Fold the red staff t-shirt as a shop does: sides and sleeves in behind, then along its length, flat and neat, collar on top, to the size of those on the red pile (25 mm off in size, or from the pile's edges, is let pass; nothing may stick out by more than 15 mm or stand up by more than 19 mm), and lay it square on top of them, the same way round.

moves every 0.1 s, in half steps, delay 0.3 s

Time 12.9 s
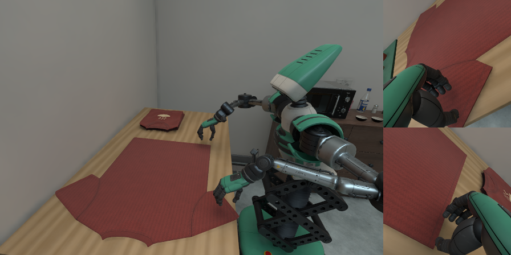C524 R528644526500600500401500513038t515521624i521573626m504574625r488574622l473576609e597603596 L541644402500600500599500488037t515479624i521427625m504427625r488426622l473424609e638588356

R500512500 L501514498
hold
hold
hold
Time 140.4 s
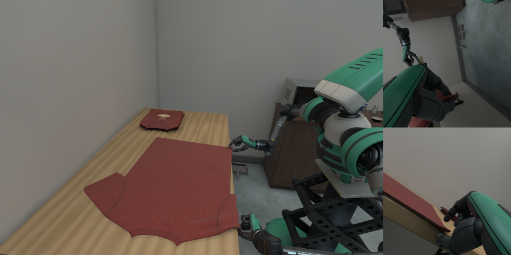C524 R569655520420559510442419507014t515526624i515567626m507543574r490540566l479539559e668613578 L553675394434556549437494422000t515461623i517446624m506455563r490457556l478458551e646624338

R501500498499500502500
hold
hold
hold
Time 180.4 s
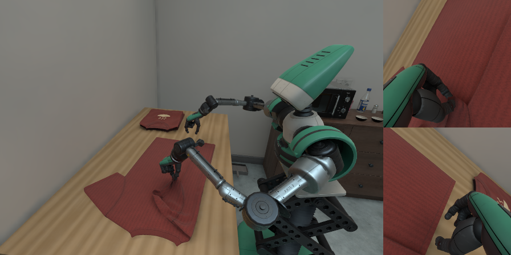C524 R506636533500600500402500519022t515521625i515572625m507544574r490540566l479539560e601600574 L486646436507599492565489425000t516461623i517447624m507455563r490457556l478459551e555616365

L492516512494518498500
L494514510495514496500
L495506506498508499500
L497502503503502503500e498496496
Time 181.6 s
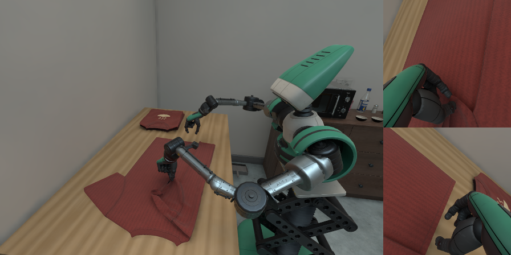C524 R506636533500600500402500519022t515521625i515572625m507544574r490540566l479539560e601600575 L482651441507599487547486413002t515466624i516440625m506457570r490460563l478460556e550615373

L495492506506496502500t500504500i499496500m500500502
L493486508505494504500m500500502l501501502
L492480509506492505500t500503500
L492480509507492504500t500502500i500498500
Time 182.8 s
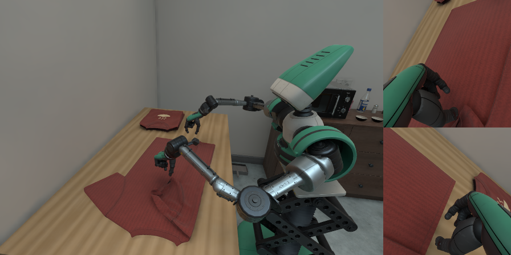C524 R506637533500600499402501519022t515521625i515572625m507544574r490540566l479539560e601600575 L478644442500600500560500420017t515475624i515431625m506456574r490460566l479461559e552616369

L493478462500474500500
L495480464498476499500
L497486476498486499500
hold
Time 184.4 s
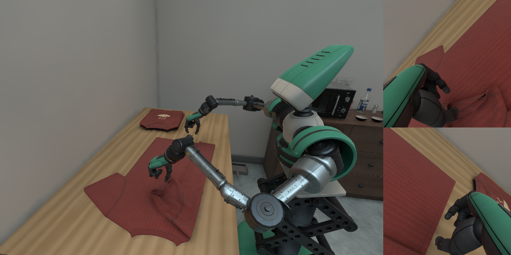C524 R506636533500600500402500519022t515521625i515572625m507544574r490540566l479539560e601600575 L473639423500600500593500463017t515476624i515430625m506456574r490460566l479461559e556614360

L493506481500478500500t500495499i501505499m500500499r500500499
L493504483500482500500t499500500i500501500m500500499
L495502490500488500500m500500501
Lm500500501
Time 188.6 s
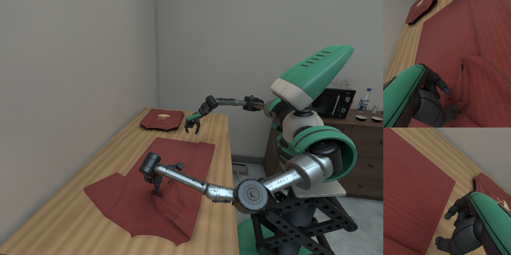C524 R506636533500600500402500519022t515521625i515572625m507544574r490540566l479539560e601600575 L470648418500600500513500401012t515473624i515434625m506457574r490460566l479461559e549611372

Lt499500500i500501500
Lt500495499i500505499m500500499r500500499l500500499
Lt500497500i500502500m500500501r500500501l500500501
Lt500497500i500502500m500500499r499500500l501500500
Lt500501501i500498501m500500501r500500501l500500501
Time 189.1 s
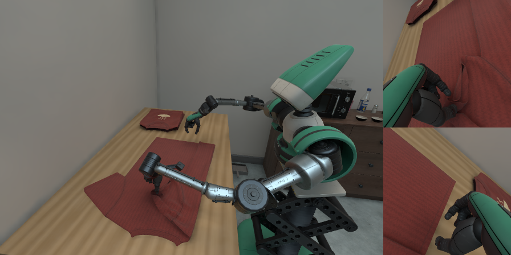C524 R506636533500600500402500519022t515521625i515572625m507544574r490540566l479539560e601600575 L470648418500600500513500401008t515470624i516438625m506457574r490460566l479461559e549611372

Lt500499500i500501500
Lt501495498i501506498m500500498r500500498l500500499
Lt501491497i501510497m500500497r500500497l501500497
hold
Lt500495499m500500497r500500497l501499497
Lm500500497r500500497l501499498
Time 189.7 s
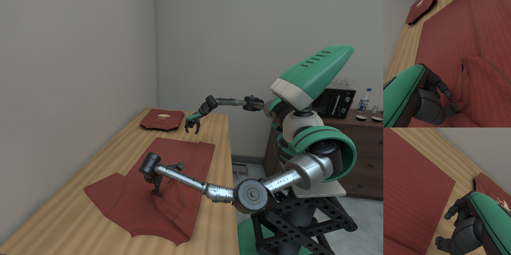C524 R506636533500600500402500519022t515521625i515572625m507544574r490540566l479539560e601600575 L470648418500600500513500401002t515466624i516441625m507457574r490460566l478461559e549611372

Lm500500497l500500498
Lt500496499i501504499m500500497r500500497l500500498
Lt500495499m500500497l500500498
Lm500500497r500499497l500499498
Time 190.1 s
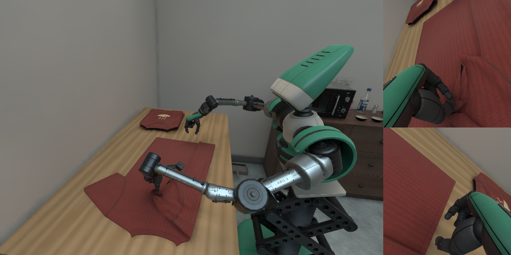C524 R506636533500600500402500519022t515521625i515572625m507544574r490540566l479539560e601600575 L470648418500600500513500401000t516462623i517446624m507457569r490460561l479460555e549611372

Li501505499m500500497l500499498
Lm500500497
Lt500494498m500499498r499499498
Li500506498l500499499
Lt500493498m500499499
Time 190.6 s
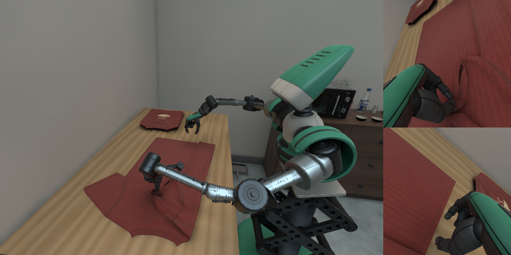C524 R506636533500600500402500519022t515521625i515572625m507544574r490540566l479539560e601600575 L470648418500600500513500401000t516461623i517446624m507456565r490459558l479459553e549611372

Lr500498499
hold
hold
Li501507498
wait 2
Lt500492498
hold
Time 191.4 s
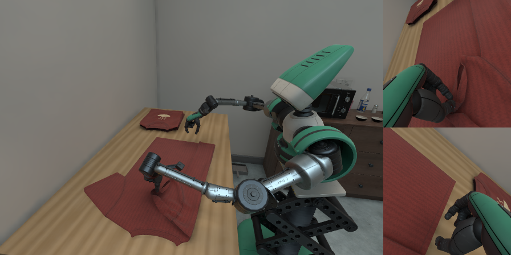C524 R506636533500600500402500519022t515521625i515572625m507544574r490540566l479539560e601600575 L470648418500600500513500401000t516462623i516447625m507455563r490457556l478458551e549611372

hold
Li502508497
Lt501492497
Li501508497
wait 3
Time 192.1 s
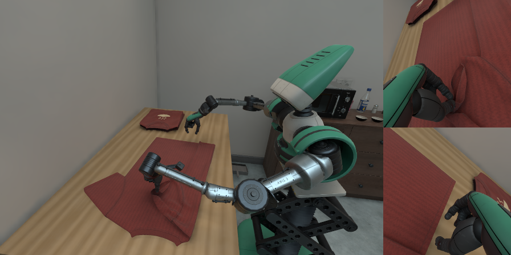C524 R506636533500600500402500519022t515521625i515572625m507544574r490540566l479539560e601600575 L470648418500600500513500401000t515462624i516447625m507455563r490457556l478458551e549611372

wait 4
L498498499498492499500
L497496500497486500500
L496494499496480499500e505498483
L494494498497476497500
L491494498497474497500
L492494501496472499500
L493496499496470499500
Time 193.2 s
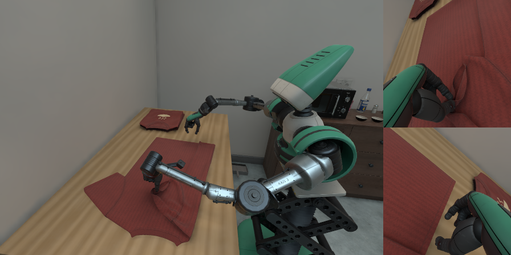C524 R506636533500600500402500519022t515521625i515572625m507544574r490540566l479539560e601600575 L469647418500600498521498402000t515462624i516447625m507455563r490457556l478458551e550611371

L491496498496468499500
L489498498494466498500
L489498498494466498500
L489498498495466496500
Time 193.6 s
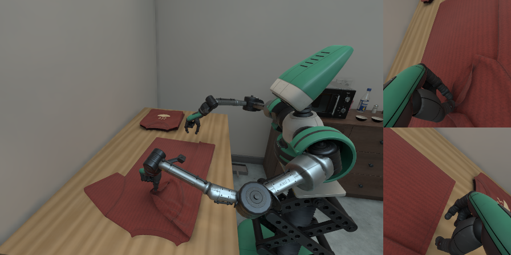C524 R506636533500600500402500519022t515521625i515572625m507544574r490540566l479539560e601600575 L468646417502600496540496409000t515462623i516447625m507455563r490457556l478458551e551611368

L489498498494464495500
L489500498494464495500
L487504497494464495500
L487506497495466493500
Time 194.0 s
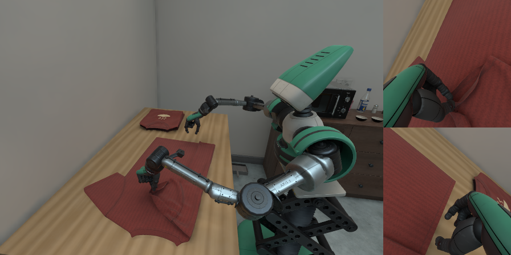C524 R506636533500600500402501519022t515521625i515572625m507544574r490540566l479539560e601600575 L465646417505600494561492421000t515461623i516447625m507455563r490457556l478458551e551610367

L487506497494466492500
L487506497494468492500
L488508495495468493500
L490510496495470493500
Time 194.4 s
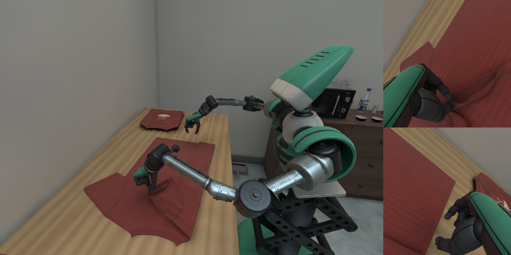C524 R506636533500600500402500519022t515521625i515572625m507544574r490540566l479539560e601600575 L463647416512599492578486439000t515461623i516447625m507455563r490457556l478458551e550609369

L490510496495472493500
L490508496497474495500t501492498
L490508496497476495500
L493508496497478495500
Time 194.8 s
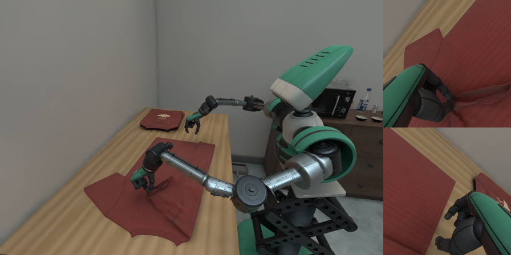C524 R506636533500600500402500519022t515521625i515572625m507544574r490540566l479539560e601600575 L461649415519598492589480459000t515461623i517447625m507455563r490457556l478458551e548608373

L494508498497482497500
hold
L498500499498496499500
hold
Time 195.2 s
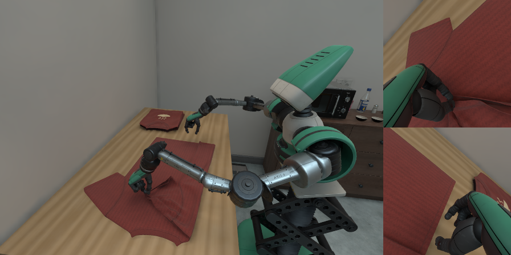C524 R506636533500600500402500519022t515521625i515572625m507544574r490540566l479539560e601600575 L459650415524597494594475475000t515461624i517447625m507455563r490457556l478458551e546607377

L502498501500500500500
hold
hold
hold
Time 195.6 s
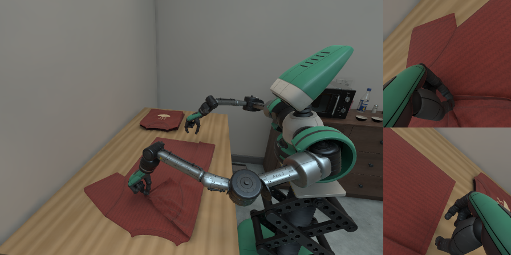C524 R506636533500600500402500519022t515521625i515572625m507544574r490540566l479539560e601600575 L459651414526596494594474480000t515459623i517449624m507455563r490457556l478458551e546607378

hold
Lt501499501i500499501m499501512r500503510l501503509
Rt500501500i500499500 L498500499t500498501i500500501
R498498499 L496500499500500497500i500501501r500502509
R497498500 L496500499t500495500i500504500l500500502
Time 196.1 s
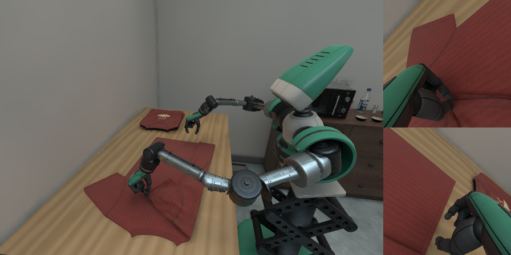C524 R506636533500600500402500519022t515521625i515572625m507544574r490540566l479539560e601600575 L459651414525597494594474480000t515459623i517449624m507455563r490457556l478458551e546607377

R497500500 L497500500500500497500t501494500i501505499
Li501506498
Lt501495498
Lt502489496i502511496m500500498r500500498l500500498
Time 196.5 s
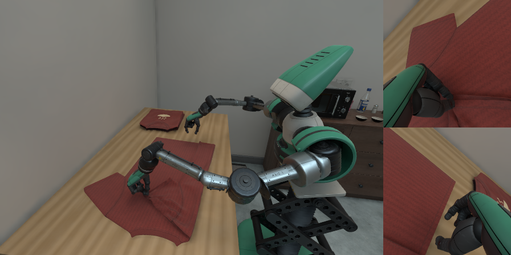C524 R506636533500600500402501519020t515522625i515572625m507544574r490540566l479539560e601600574 L458651414527596494594473480000t514459625i516447626m506456574r490460566l479461560e545606379

Lt502486495i503515495m501500497r500500497l501500497
Li502514495
Lm500500497r500500497l501499497
Lm500500497r500500497
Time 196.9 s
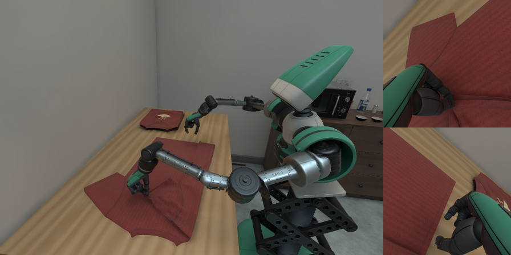C524 R506637533500600500402500519020t515522625i515572625m507544574r490540566l479539560e601600574 L458651414527596494594472480000t514458625i517448626m506456574r490460565l479461559e545606380

Lm500500497l500500498
Lm500500497r500500497l500500498
Lm500500497l500500498
Lm500500497r500499497l500499498
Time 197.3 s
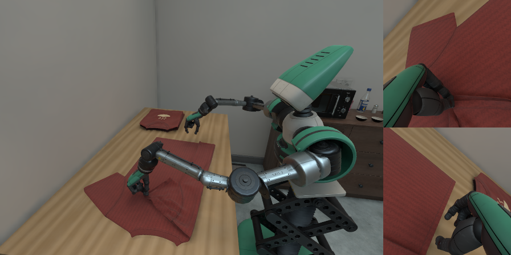C524 R506637533500600500402500519020t515522625i515572625m507544574r490540566l479539560e601600574 L458651414527596494594472480000t514459625i517449625m506456570r490460561l479460555e545606380

Lm500500497l500499498 B504500499
Lm500500497r500499498 B510500498
Lr500499498 B516501496
Lm500499498l500499499 B522501495
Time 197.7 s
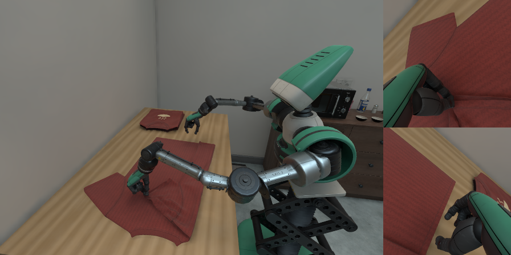C524 R506637533500600500402500519020t515522625i515572625m507544574r490540566l479539560e601600574 L458651414527596494594472480000t514459625i517449625m506456566r490460558l479460553e545606379

Lr499499499 B527501494
Lr499499499l500499499 B531501493
Lr499498499 B534501492
B536501492
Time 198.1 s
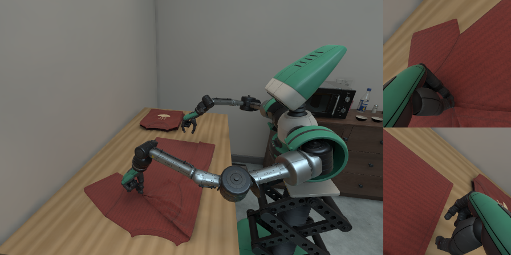C524 R499636535500600500402500520020t515522625i515572625m507544574r490540566l479539560e596600575 L451651417527596494594472479000t514459625i517449625m506456563r490458556l478459551e539606381

Lt501496499i500501500r500499500 B537501492
Lt501497499m500501504r500501504l501501503 B537501491
Lm500501507r500502506l501502505 B535501492
Lt502496498i501503499m500501508r500502507l501502506 B532501493
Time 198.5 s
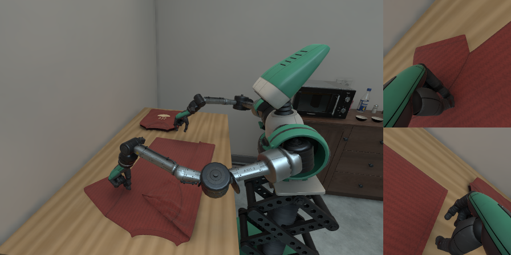C524 R487637539500600500403500522020t515522625i515572625m507544574r490540566l479539560e585600577 L436651422527596493593472477000t514459625i517449625m506455563r489457556l478458551e524606384

B529501493
B525500494
Lt501497499i500499500m500500502r500501502l500500501 B519500496
Lt501497499m500500502l500500502 B512500498
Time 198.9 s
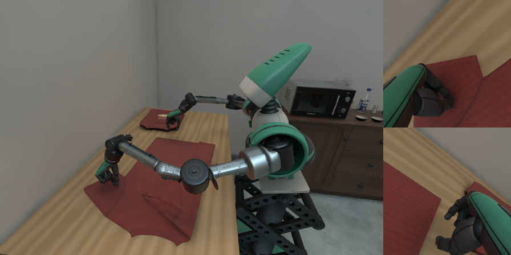C524 R475637544501600499403501524020t515522625i515572625m507544574r490540566l479539560e574600580 L421651428527596493593472475000t514460625i517449625m506456570r490459562l479460556e508606388

Lm500500502r500500502 B506501498
hold
Lt501497499m500500501r500500501
hold
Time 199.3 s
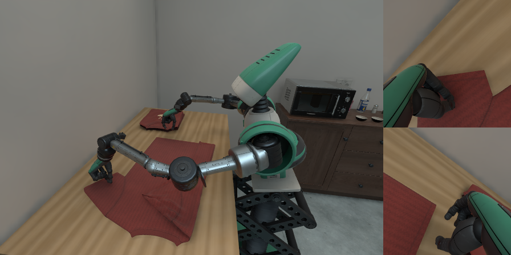C524 R469637547501600499403501525020t515522625i515572625m507544574r490540566l479539560e568600582 L414652432527596492592472474000t514461625i517450625m506456573r490460565l478461558e499606391

hold
hold
Lt501496499
hold
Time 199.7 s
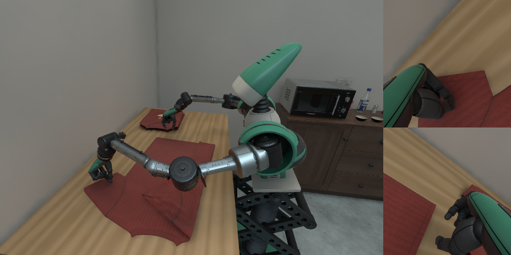C524 R469636547500600500403500526020t515522625i515572625m507544574r490540566l479539560e567600582 L414651432527596492592472474000t514462625i517450625m506456574r490460566l478460559e498606391

hold
hold
hold
hold
hold
hold
hold
hold
Lt501497499
hold
hold
Lt501496499
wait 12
Li500498500
hold
hold
hold
hold
Lt501497499
hold
hold
hold
Lt500496499
hold
Lm500500499
hold
hold
hold
hold
hold
